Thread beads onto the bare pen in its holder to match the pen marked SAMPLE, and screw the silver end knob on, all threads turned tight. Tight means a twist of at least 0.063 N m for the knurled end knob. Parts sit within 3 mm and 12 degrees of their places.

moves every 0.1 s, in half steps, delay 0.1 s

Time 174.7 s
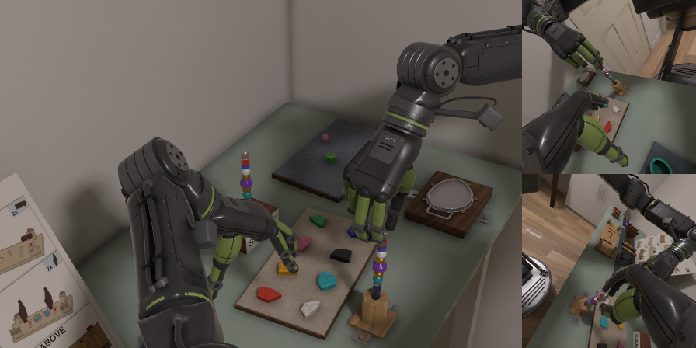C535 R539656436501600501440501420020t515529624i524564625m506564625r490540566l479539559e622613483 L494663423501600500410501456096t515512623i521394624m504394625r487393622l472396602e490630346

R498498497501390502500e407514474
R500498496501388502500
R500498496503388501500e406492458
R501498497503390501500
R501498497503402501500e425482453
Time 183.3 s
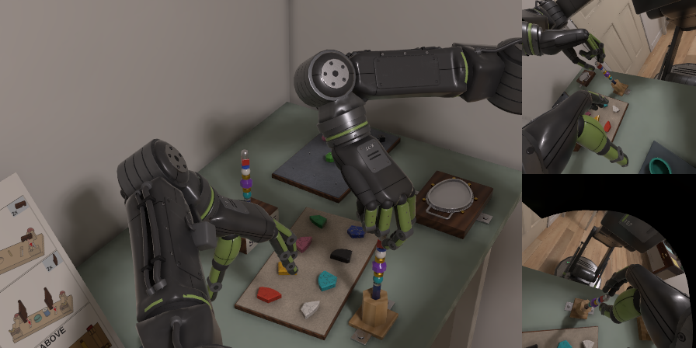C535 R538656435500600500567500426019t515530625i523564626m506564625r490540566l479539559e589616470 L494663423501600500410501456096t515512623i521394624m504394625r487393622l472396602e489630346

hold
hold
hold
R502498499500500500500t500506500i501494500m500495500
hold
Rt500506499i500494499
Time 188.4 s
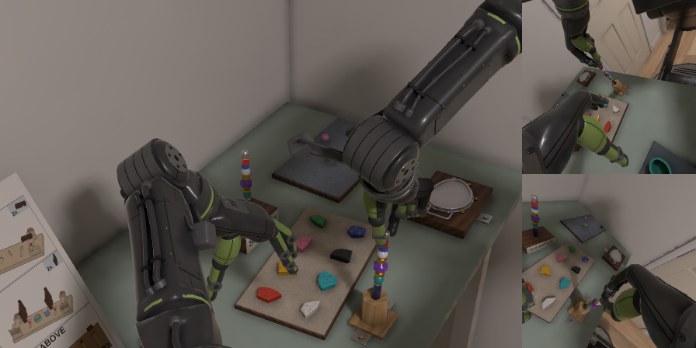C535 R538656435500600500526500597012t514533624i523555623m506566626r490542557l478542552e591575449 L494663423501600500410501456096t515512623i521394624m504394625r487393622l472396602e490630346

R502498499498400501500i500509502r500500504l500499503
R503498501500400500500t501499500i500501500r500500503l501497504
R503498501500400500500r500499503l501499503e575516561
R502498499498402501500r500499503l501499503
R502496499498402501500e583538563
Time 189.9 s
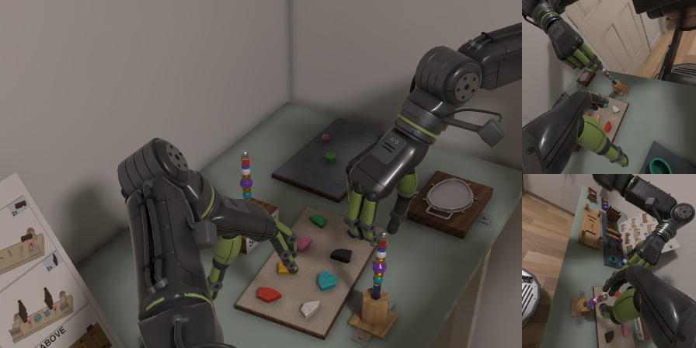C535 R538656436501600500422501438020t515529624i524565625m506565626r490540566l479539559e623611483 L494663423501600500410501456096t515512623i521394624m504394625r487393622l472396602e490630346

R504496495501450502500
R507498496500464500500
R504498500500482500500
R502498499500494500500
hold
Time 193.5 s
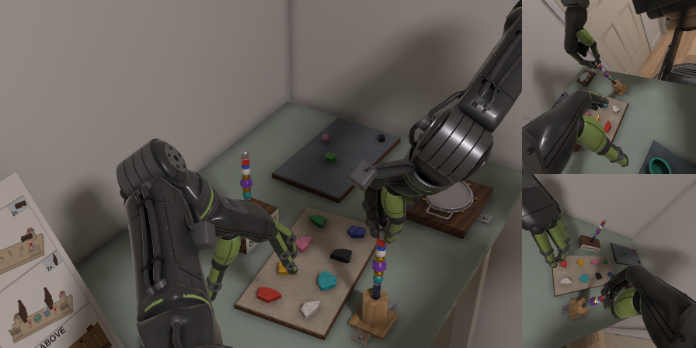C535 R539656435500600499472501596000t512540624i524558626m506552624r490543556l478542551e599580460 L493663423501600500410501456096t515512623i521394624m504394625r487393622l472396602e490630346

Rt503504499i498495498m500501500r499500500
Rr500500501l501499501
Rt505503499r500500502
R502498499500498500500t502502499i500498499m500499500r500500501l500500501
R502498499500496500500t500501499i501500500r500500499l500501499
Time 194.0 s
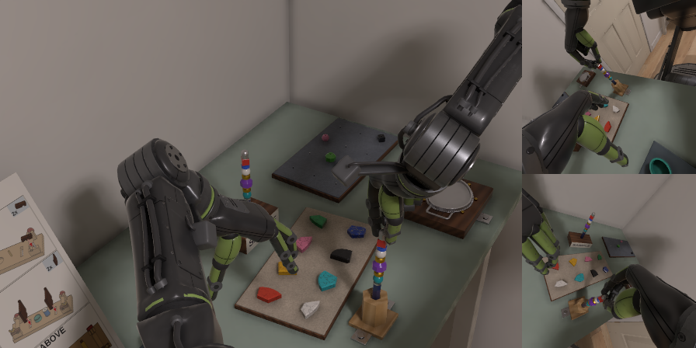C535 R539656435500600499483501598000t512540624i524558626m506552624r490542557l479541551e597580458 L494663423501600500410501456096t515512623i521394624m504394625r487393622l472396602e490630346

R503498501500482500500t500499500i501502500m500501499
R503498501500462500500t500497500i500505500m500504499l500500499
R503498501500440500500t501492501i499508500m500509501r500499502l500499501e546508535
R503498501499420503500t502491501i499506500m500510502r500499504l501498505
R503498501499410503500t503493501i499503500r500497505l500499504
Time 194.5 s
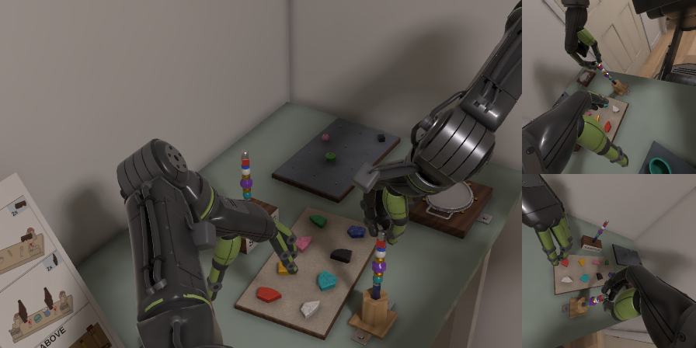C535 R539656435501600499456501590008t511536624i525562626m506556623r490542556l478542551e602581463 L494663423501600500410501456096t515512623i521394624m504394625r487393622l472396602e490630346

R502498499498408501500i499500500m501504501r500499506l501498504e578538555
R502496499498406501500i500499500m501502501l500499504
R502496499499406503500t501500500r500501503l501499504
R502498499499410503500r500500502l500500503e558544532
R500498500499416503500r500500502
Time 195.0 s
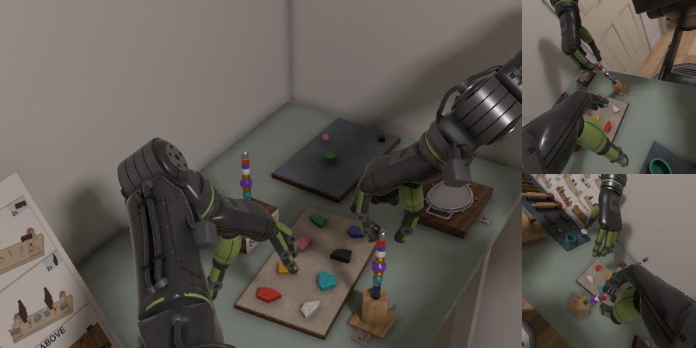C535 R540656435501600500403501525020t514529624i524565626m507564625r490540564l478539558e623592476 L494663423501600500410501456096t515512623i521394624m504394625r487393622l472396602e490630346

R499496498499422503500l500500501
R499496498498432501500
R499496498500442500500r500500501
R496498498501452502500
R495500496499462503500
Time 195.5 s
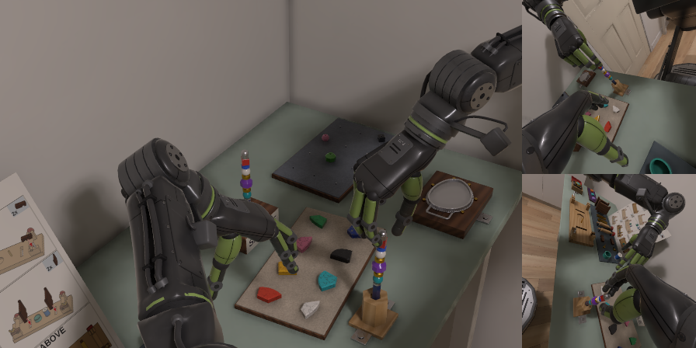C535 R539656435501600500411501455019t515530624i524565626m507564626r490540566l478539559e627603481 L494663423501600500410501456096t515512623i521394624m504394625r487393622l472396602e490630346

R498500497500478500500
hold
hold
Rt500501500i500498500m500498500
Rt500505500i500494500m500494500
hold
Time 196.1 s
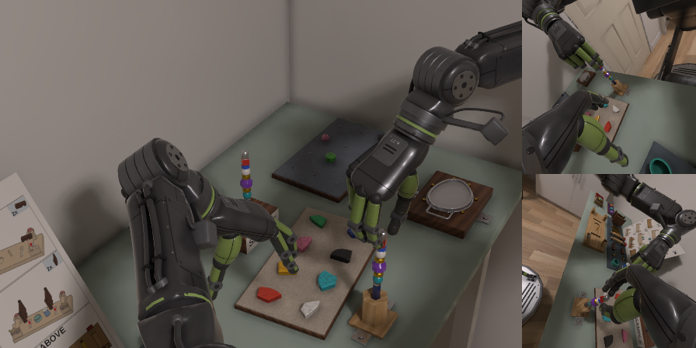C535 R538656435501600500418501443019t515530624i524564626m507564626r490540566l478539559e626605482 L494663423501600500410501456096t515512623i521394624m504394625r487393622l472396602e490630346

Rt500505500i500494500m500494500
Rt500505500i500494500m500494500
Rt500505500i500494500m500494500
Rt500501500i499493500m500499500
Rt501505498i499497499m499497498
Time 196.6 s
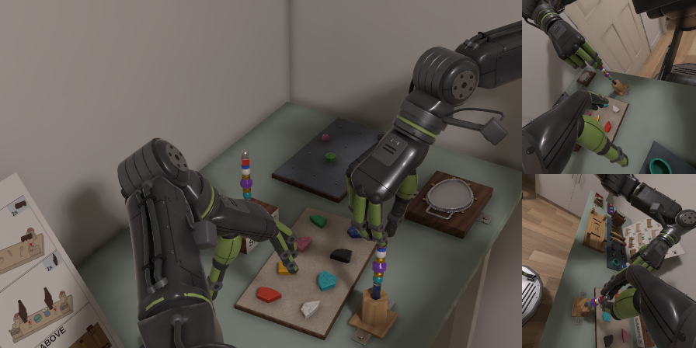C535 R538656435501600500418501443005t515535625i525555626m507555627r490540566l478539559e626605482 L494663423501600500410501456096t515512623i521394624m504394625r487393622l472396602e490630346

Rt501511496i498496497m499495496r500500497l500500498
Rl501500497
hold
R502498499500516500500m500495498r500500497l501501497e504484495
R502498499500542500500
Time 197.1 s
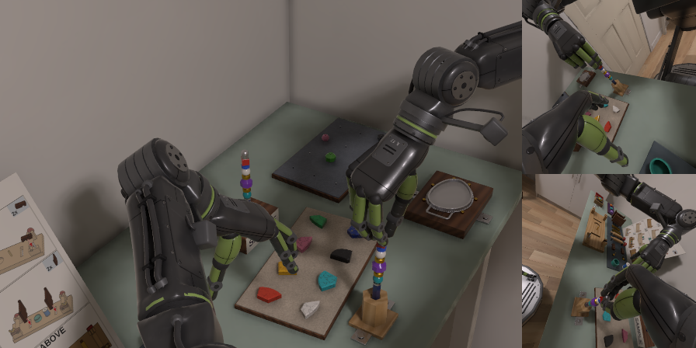C535 R538656435501600500417501444003t515537624i524555625m506555625r490540563l479539557e626604481 L494663423501600500410501456096t515512623i521394624m504394625r487393622l472396602e490630346

R502498496500562500500r500500497l500500498
R502498496500572500500r500500497l500500498
R502498496500576500500
R502500499499582498500t503510496i499495498m499492496r500501497l500501498
R502500499499586498500t504512496m499491495l500501498
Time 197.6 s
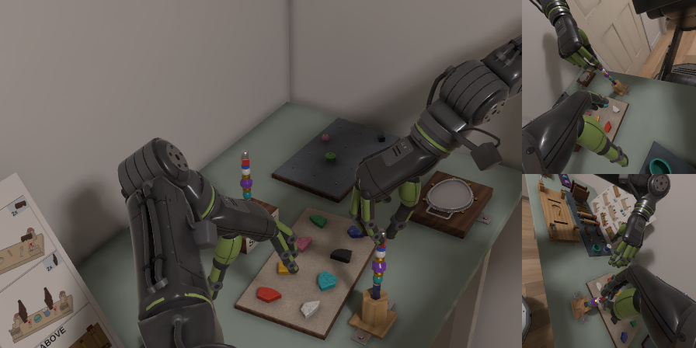C535 R539656435501600500400501502003t513538624i523554625m506557626r491540559l479540553e625592477 L494663423501600500410501456096t515512623i521394624m504394625r487393622l472396602e490630346

R501500497502594499500t504510497i499496499m499491496
R501498497502600499500t505508498i499498500r499501499
R502500499499604498500m500491497r499501499l500501499
R504500500499604498500t507510497i499498499m500490495e414468439
R504500500501604497500t508512496m500490495r500501499
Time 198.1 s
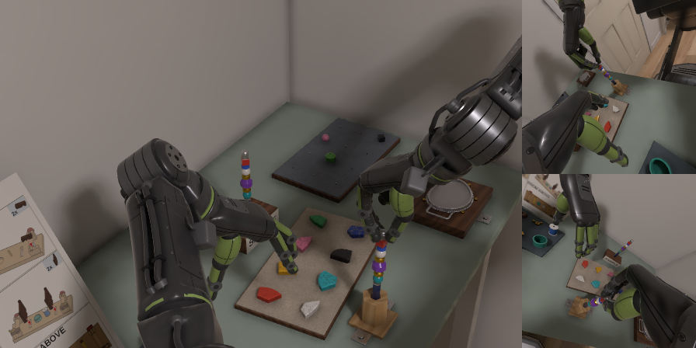C535 R538656435500600499432501574002t511537624i523552625m506558626r490542557l478541552e609584468 L494663423501600500410501456096t515512623i521394624m504394625r487393622l472396602e490630346

R504502500499604498500t505514496m499489495r500502499
R503500498499594498500t505509497i501503501m499489495e438496452
R503498498499576498500t502509497i500501501m499488495
R503498501500548500500t500507498i500502501
R503498501500520500500m499489495
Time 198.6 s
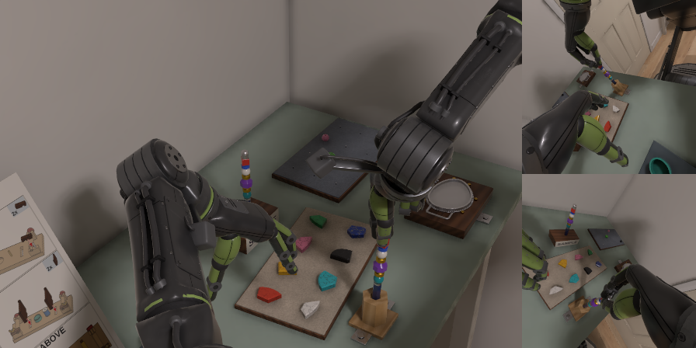C535 R538656434500600499514501599001t516539624i523552624m507558626r490543556l478542551e591580454 L493663423501600500410501456096t515512623i521394624m504394625r487393622l472396602e490630346

hold
R504500500500500500500t502509497
Rt502510496m499489494
Rt502511496
R503498501500498500500t501505498i500501500m500495497
R503498501500494500500t500499500i500501500m501500500
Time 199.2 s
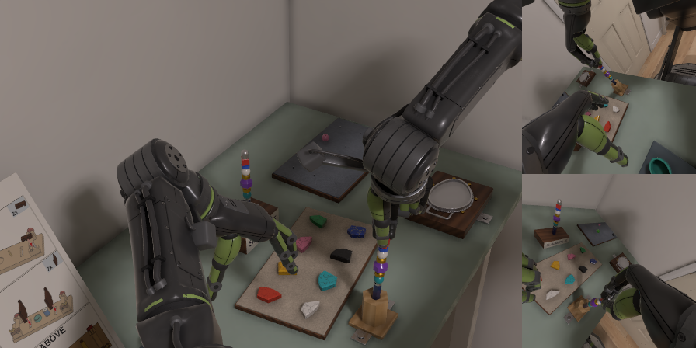C535 R538656434500600499522501598000t515538624i523551624m505557626r490543556l478542551e589581453 L494663423501600500410501456096t515512623i521394624m504394625r487393622l472396602e490630346

R504498502500480500500t500497500i500503500m501503500
R504498502500460500500t500495500i500505500m500504500
R504498502498438501500t500492500i501512501m500508499r500498502l500499502
R506498501498420501500i501514502r500499503l500499503e552500540
R503498501499410503500t501496501i501512502m500503500r500498506l501498506
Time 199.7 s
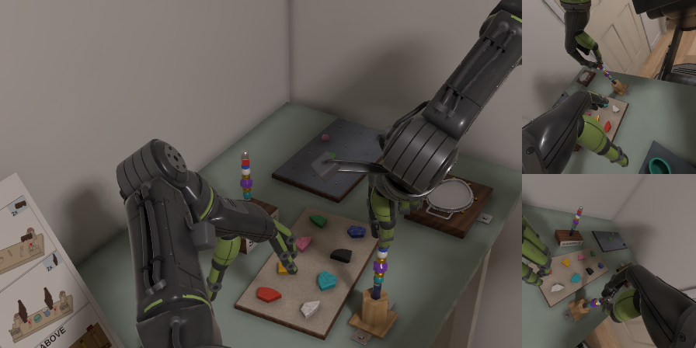C535 R538656435501600499493501600010t514533624i523556624m506562626r490543556l478542551e594581457 L493663423501600500410501456096t515512623i521394624m504394625r487393622l472396602e490630346

R503498501499406503500i500504501r500499504l500499504
R503498501501406502500r500497504l500500503e577528558
R500496500501406502500i500498500r500498503l500500502
R502496499498406501500r500499503e579542549
R502498499498406501500
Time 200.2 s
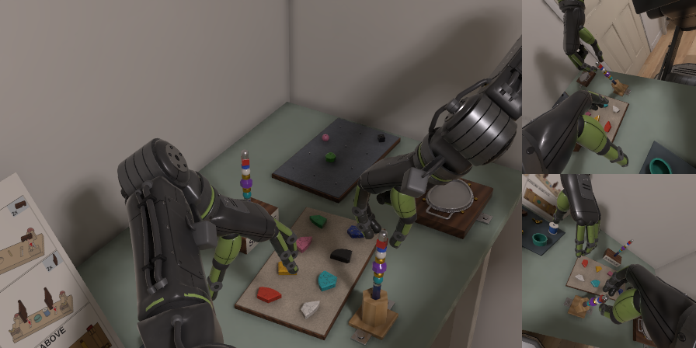C535 R538656435501600500415501552021t515529625i524565626m506565626r490539563l478540557e617588473 L494663423501600500410501456096t515512623i521394624m504394625r487393622l472396602e490630346

R500498500499416503500l501500501
R500496500499432503500r500501502
R499496498499446503500l500500501e525522513
R501494497498456501500l500499501
R502494499498472501500
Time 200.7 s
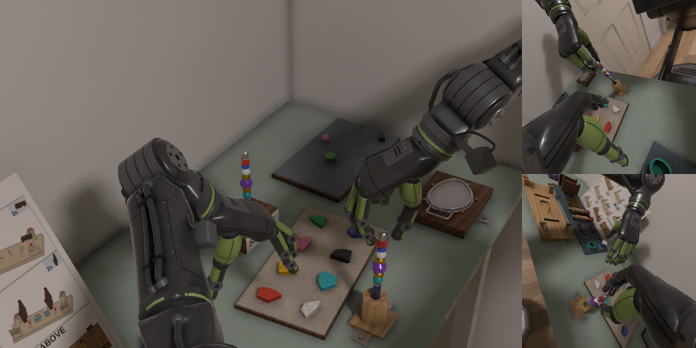C535 R538656435501600500401501488020t515529625i524564626m506565626r490540566l479540559e627597479 L494663423501600500410501456096t515512623i521394624m504394625r487393622l472396602e490630346

hold
R502498499500498500500
hold
R501498497t500502500i500498500m500498500
Rt500506500i500494500m500494500
hold
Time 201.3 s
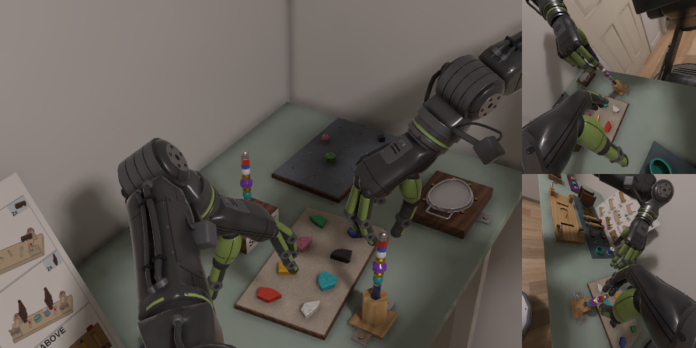C535 R538656435500600500402500480020t515529625i524564626m506564626r490540566l479539559e628598479 L494663423501600500410501456096t515512623i521394624m504394625r487393622l472396602e490630346

Rt500506500i500494500m500494500
Rt500505500i500494500m500494500
Rt500505500i500494500m500494500
Rt500500499i500499499m500494499
Rt500505498i499496498m500498498
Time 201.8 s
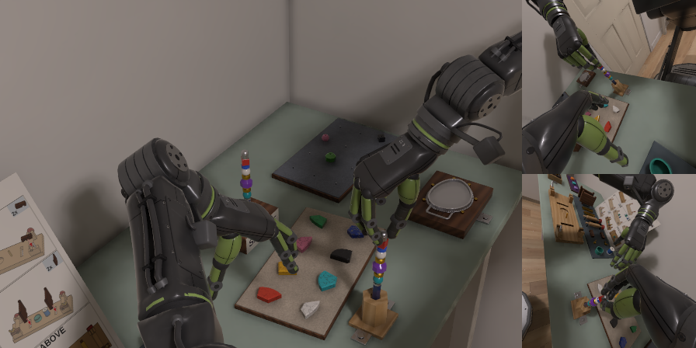C535 R538656435500600500402500480005t515536625i524557627m506554626r490540566l479539559e628598479 L494663423501600500410501456096t515512623i521394624m504394625r487393622l472396602e490630346

Rt501511497i498494498m500498498r500500498l500500499
Rt501515495i498492497m500497497r500500497l501500497
Rt501511497i498493498m500497499
R502498499500516500500i498492497r500500497l501501497
R502498499502542499500t502510497r500500497l501501497
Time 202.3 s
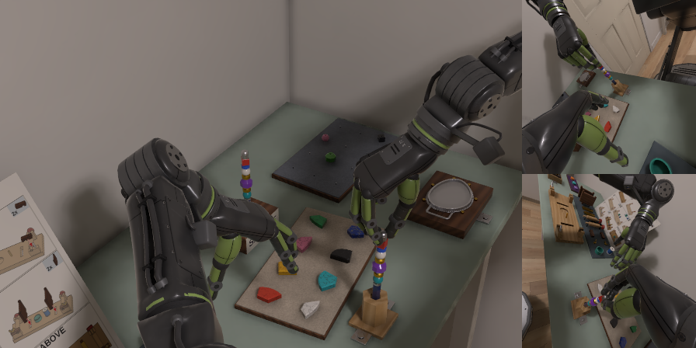C535 R538656435501600500402500480002t514538624i524557626m506554624r490540564l479539557e628598479 L494663423501600500410501456096t515512623i521394624m504394625r487393622l472396602e490630346

R502500496502564499500
R502500496502582499500r500500497l500500498
R502500496499594498500t504512496m499494497r500500497l500500498
R501500497499600498500t505513496i499492498m499492496l500500498
R502500499500602500500t506514495i499493497m499490495r500501497l500501498
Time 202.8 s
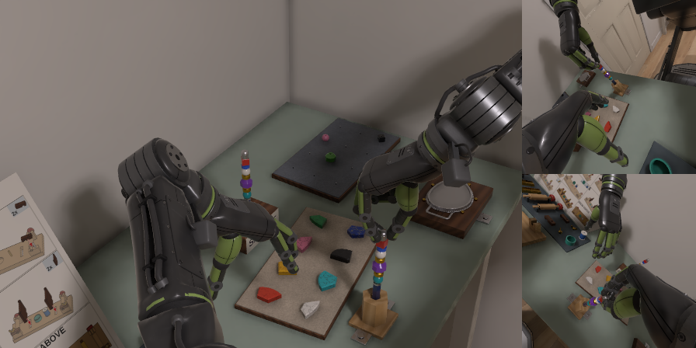C535 R539656435501600499413501549003t512538624i524555625m506556626r490540559l479540553e614587472 L494663423501600500410501456096t515512623i521394624m504394625r487393622l472396602e490630346

R503498498502604499500i499494498
R503498498501604497500t509514495e414472436
R502498496499604498500t506513496i497492497m500497498r499501499l500501499
R502498499500604500500t505508498i497491497
R502498499501604497500t505509497i497492497r499501499e438504452
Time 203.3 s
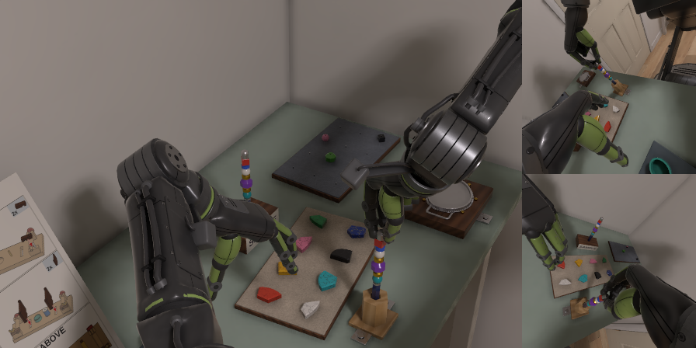C535 R539656435500600499481501598000t511541623i525556626m506548622r490541557l479541551e597581459 L494663423501600500410501456096t515512623i521394624m504394625r487393622l472396602e490630346

R503498501501596497500r500502499
R502498499500578500500t506510497e466502469
R502498499500554500500t507508497
R503498501500526500500t508506499i498494498
Rt508506499m500500501
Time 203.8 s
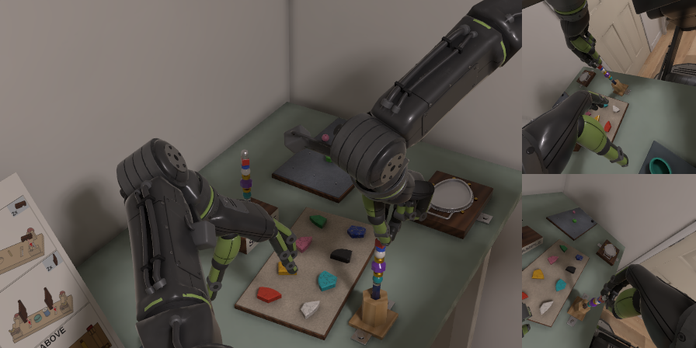C535 R538656434499600500556500583000t508542623i524555626m506550623r490543556l478542551e585582450 L493663423501600500410501456096t515512623i521394624m504394625r487393622l472396602e489630346

Rt508507498
R504498500t508509497i498493497m500499500
R504498500500498500500t504505499i499496499m500500499
R503498501500494500500t501500500i500499500
R503498501500482500500t500497500i500502500m500502500
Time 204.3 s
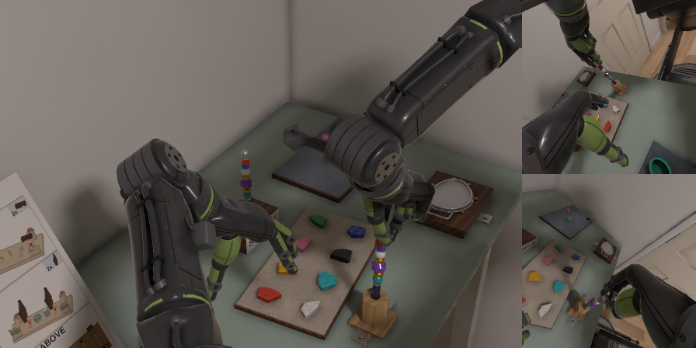C535 R538656434500600500557500582000t508541623i525555626m506550623r490543556l478542551e585582450 L493663423501600500410501456096t515512623i521394624m504394625r487393622l472396602e490630346

R503498501500460500500t501495500i500505500m500504500e516490506
R503498501498434501500t502490500i501511500m500511501r500499502l500499501
R504498500498410501500t506489501i500510499m500512502r500498504l500499504
R504498500501396502500t506492501i499505499r500496505l500499503e556494543
R503498501501392502500t505497502r500498506l501499505
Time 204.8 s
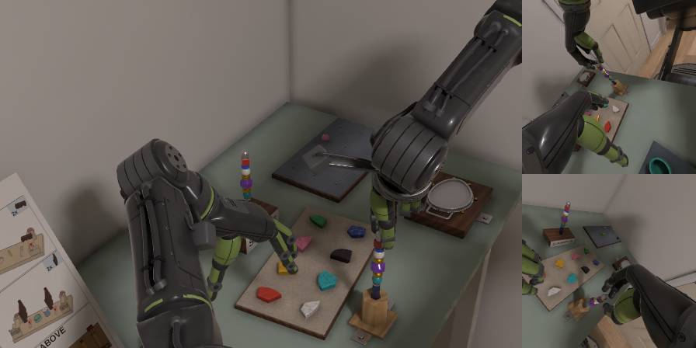C535 R539656434500600499493501600019t512529623i525566625m506562624r490541559l478541554e594580456 L494663423501600500410501456096t515512623i521394624m504394625r487393622l472396602e490630346

R503498501500392500500t502500501m501502501r500500504l500500503e577512560
R503498501498392501500i499499501r500501503l500500503
R502498499498392501500r500500502l500500502e590538566
R503498498498394501500t501500500i500499500r500500502
R503496501499402503500r500500502e579548549
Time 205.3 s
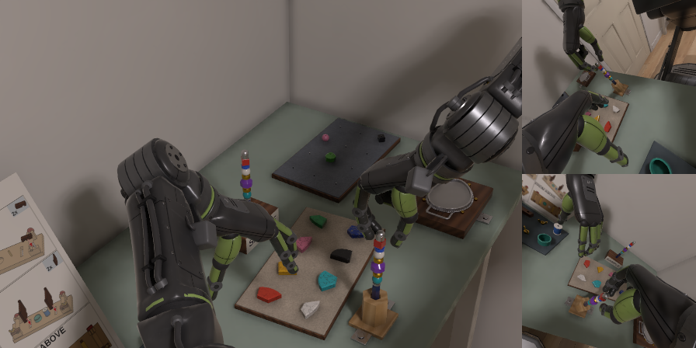C535 R539656434502600499412502547020t514529625i523565626m507564625r490540564l478540558e617587473 L494663423501600500410501456096t515512623i521394624m504394625r487393622l472396602e490630346

R501498502499418503500l500500501
R500498500499436503500
R499500498498450501500
R497498499498466501500l501499501
R498498501500482500500
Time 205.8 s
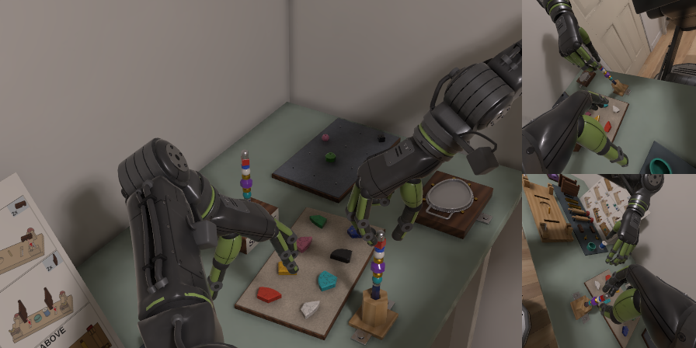C535 R539656435501600500400501494020t515529625i524564625m507564625r490541566l478540559e626595478 L494663423501600500410501456096t515512623i521394624m504394625r487393622l472396602e490630346

R500498500
hold
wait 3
R502500496
hold
hold
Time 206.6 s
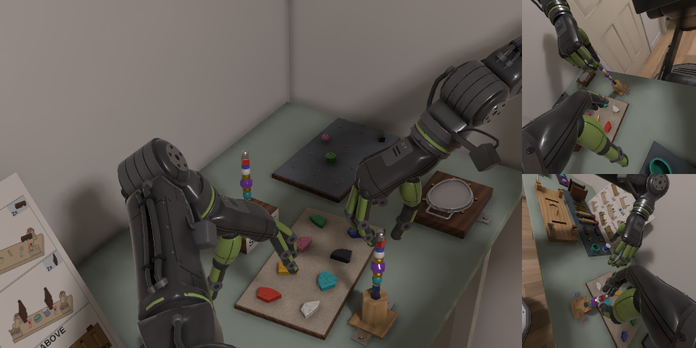C535 R539656435501600500401501489020t515529625i524564625m507564625r490540566l479539560e627597479 L494663423501600500410501456096t515512623i521394624m504394625r487393622l472396602e490630346

hold
Rt500506500i500496500m500495500
hold
Ri500496500m500495500
Rt500505500i500496500m500495500
Rt500505500i500496500m500495500
Rt500505500i500495500m500494500
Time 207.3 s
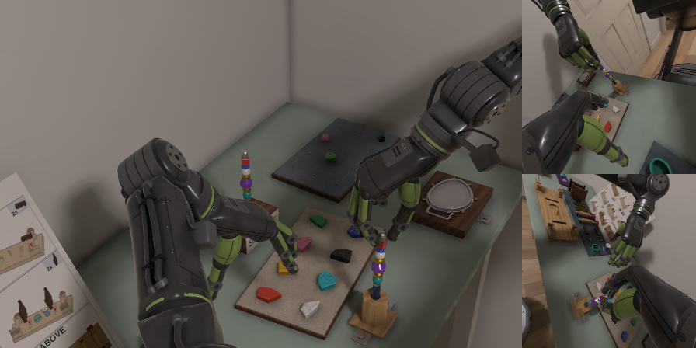C535 R539656435501600500401501489007t515536625i524559625m507558626r490540566l479539560e627597479 L494663423501600500410501456096t515512623i521394624m504394625r487393622l472396602e490630346

Rt500502499i500499500m500499499
Rt500507497i499497499m499497498r500500499l500500499
Rt501513495i498495498m499496497r500500497l500500497
Rt501515494i498493497m499494497l501500497
R502498499500510500500t502513495r500500497
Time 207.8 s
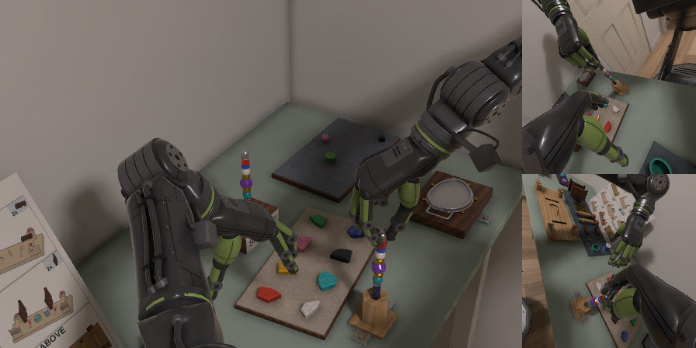C535 R538656435501600500401501489003t515538624i524558626m506555625r490540564l479539558e627597479 L494663423501600500410501456096t515512623i521394624m504394625r487393622l472396602e490630346

R502498499500534500500i499492497m500494497r500500497l501501498e488476489
R502498496500560500500l500500498e471476485
R502498496501584497500r500500497l500500498e445480481
R501500497501598497500m500493497r500500497l500500498
R501500497502602499500
